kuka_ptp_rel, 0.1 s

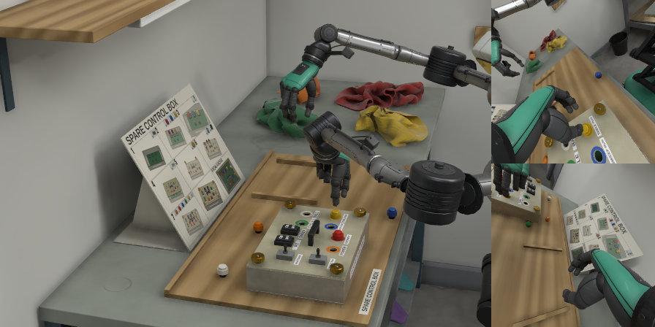R joints 108 39 -78 62 107 -76 -35, 662 -198 185, 0 -1 -100, 54 84 -1, 37, tips 15 21 124, 23 72 125, 6 73 125, -10 40 66, -21 39 60. L joints 115 56 -96 102 125 -67 -49, 491 127 118, -1 0 -100, 0 100 0, 30, tips 15 -25 125, 24 -69 125, 6 -70 125, -10 -41 66, -21 -39 60. Torso joints 170. Base. Camera 162 1782 898, 29 -88 -38, -95 -31 -2

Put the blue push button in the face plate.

R: PTP_REL {A1 -0.01, A2 -0.04, A3 0.00, A4 -0.08, A5 0.00, A6 0.00, A7 -0.04}
R: GRIP(36.8)
L: PTP_REL {A1 0.19, A2 -0.21, A3 0.14, A4 1.33, A5 -0.42, A6 0.64, A7 1.54}
L: GRIP(33.7)
